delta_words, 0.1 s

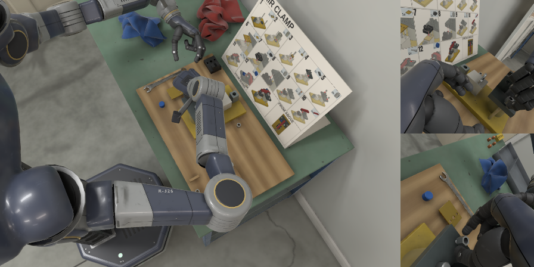R -53 927 503, 15 98 15, -70 0 72, 8, tips 15 30 124, 16 64 125, 6 44 69, -10 40 61, -21 39 56. L -62 910 633, -8 46 -88, -100 0 9, 51, tips 15 -14 124, 23 -79 125, 7 -80 126, -10 -40 65, -21 -39 59. Base. Camera 1049, -2 93 37, 100 2 0

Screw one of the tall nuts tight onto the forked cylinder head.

R right 0 tipaway 0 close 1t500500500i500500500m500500502r500500502l500500502 L right 0 close 1t500500500r500500500l500500500 B500500500
